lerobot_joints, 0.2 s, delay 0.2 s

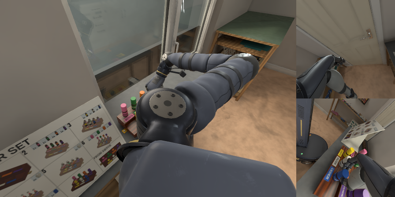R joints 92 132 -109 98 124 -78 -103, 139 -565 105, 0 0 -100, 52 86 0, 20, tips 14 27 124, 23 62 125, 6 63 125, -10 43 56, -22 42 51. L joints 104 66 -53 112 88 -108 43, 440 320 475, 0 0 -100, -100 0 0, 96, tips 15 12 123, 21 -106 124, 4 -106 125, -13 -107 122, -28 -104 102. Torso joints 707. Base. Head -77 46. Camera 68 -78 620, 16 -68 -72, -97 -22 0
{"right_j1.pos": 92.1, "right_j2.pos": 132.1, "right_j3.pos": -109.4, "right_j4.pos": 97.5, "right_j5.pos": 124.1, "right_j6.pos": -77.8, "right_j7.pos": -102.8, "right_grip.pos": 21, "right_thumb_x.pos": 14.1, "right_thumb_y.pos": 26.9, "right_thumb_z.pos": 124.1, "right_index_x.pos": 23.3, "right_index_y.pos": 61.7, "right_index_z.pos": 125.4, "right_middle_x.pos": 5.6, "right_middle_y.pos": 63.1, "right_middle_z.pos": 124.7, "right_ring_x.pos": -9.9, "right_ring_y.pos": 42.9, "right_ring_z.pos": 56.1, "right_little_x.pos": -21.7, "right_little_y.pos": 41.5, "right_little_z.pos": 50.9, "left_j1.pos": 104.4, "left_j2.pos": 66.4, "left_j3.pos": -53.3, "left_j4.pos": 112.4, "left_j5.pos": 87.7, "left_j6.pos": -108.0, "left_j7.pos": 42.8, "left_grip.pos": 100, "left_thumb_x.pos": 15.1, "left_thumb_y.pos": 12.0, "left_thumb_z.pos": 123.1, "left_index_x.pos": 21.1, "left_index_y.pos": -105.7, "left_index_z.pos": 124.2, "left_middle_x.pos": 4.0, "left_middle_y.pos": -106.2, "left_middle_z.pos": 125.3, "left_ring_x.pos": -12.5, "left_ring_y.pos": -106.9, "left_ring_z.pos": 121.5, "left_little_x.pos": -28.1, "left_little_y.pos": -104.4, "left_little_z.pos": 102.2, "t1.pos": 707.4, "forward.pos": 0.0, "left.pos": 0.0, "turn_left.pos": 0.0, "pan.pos": -77.1, "tilt.pos": 46.1}

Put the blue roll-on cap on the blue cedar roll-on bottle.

{"right_j1.pos": 91.9, "right_j2.pos": 132.2, "right_j3.pos": -108.8, "right_j4.pos": 97.7, "right_j5.pos": 124.2, "right_j6.pos": -78.0, "right_j7.pos": -102.5, "right_grip.pos": 25, "right_thumb_x.pos": 14.0, "right_thumb_y.pos": 24.5, "right_thumb_z.pos": 124.1, "right_index_x.pos": 23.6, "right_index_y.pos": 64.2, "right_index_z.pos": 125.6, "right_middle_x.pos": 5.6, "right_middle_y.pos": 65.5, "right_middle_z.pos": 125.1, "right_ring_x.pos": -10.2, "right_ring_y.pos": 42.5, "right_ring_z.pos": 55.8, "right_little_x.pos": -21.2, "right_little_y.pos": 41.3, "right_little_z.pos": 51.1, "left_j1.pos": 104.5, "left_j2.pos": 66.4, "left_j3.pos": -53.2, "left_j4.pos": 112.4, "left_j5.pos": 87.7, "left_j6.pos": -108.0, "left_j7.pos": 42.8, "left_grip.pos": 100, "left_thumb_x.pos": 15.1, "left_thumb_y.pos": 12.0, "left_thumb_z.pos": 123.1, "left_index_x.pos": 21.1, "left_index_y.pos": -105.7, "left_index_z.pos": 124.2, "left_middle_x.pos": 4.0, "left_middle_y.pos": -106.2, "left_middle_z.pos": 125.3, "left_ring_x.pos": -12.5, "left_ring_y.pos": -106.9, "left_ring_z.pos": 121.5, "left_little_x.pos": -28.1, "left_little_y.pos": -104.4, "left_little_z.pos": 102.2, "t1.pos": 707.3, "forward.pos": 0.0, "left.pos": 0.0, "turn_left.pos": 0.0, "pan.pos": -77.0, "tilt.pos": 46.1}
